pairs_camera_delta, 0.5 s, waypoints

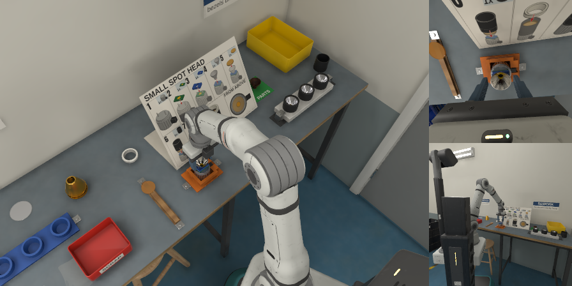R -43 59 1204, -1 56 83, 75 -54 37, 56. Base. Camera 1120, 1 -56 -83

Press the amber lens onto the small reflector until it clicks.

position x=-6 y=-8 z=-15 grip=+3 | base forward=+0 left=+0 turn_left=+0.0
